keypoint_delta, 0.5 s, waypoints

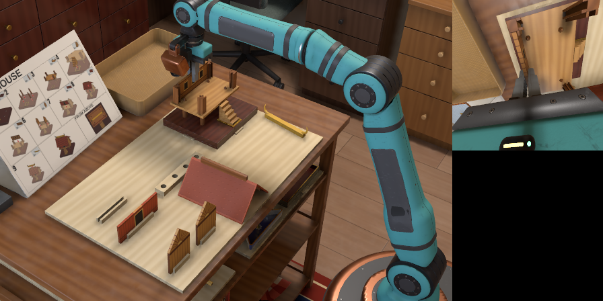R -75 1114 1662, 0 100 0, 83 0 -56, 5. Base. Camera 2116, 1 64 76, 100 -2 0

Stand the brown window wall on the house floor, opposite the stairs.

R500501500487500509513500491 B500500500
